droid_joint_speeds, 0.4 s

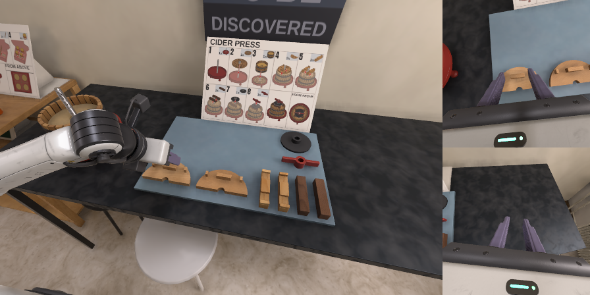R joints 90 98 -81 127 -116 70 51, 458 -473 199, 63 -20 -75, -30 -95 0, 34. L joints 41 58 -46 134 -138 90 60, 463 245 80, 55 1 -84, 1 -100 0, 60. Torso joints 262. Base. Head 12 46. Camera 149 17 492, 68 14 -72, 21 -98 0

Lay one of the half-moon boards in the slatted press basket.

[0.00, 0.00, 0.00, 0.00, 0.00, 0.00, 0.00, 0.73, -0.12, -0.06, -0.10, -0.16, -0.20, -0.18, -0.03, 0.53, 0.000, 0.000, 0.000, 0.000, 0.00, 0.00]
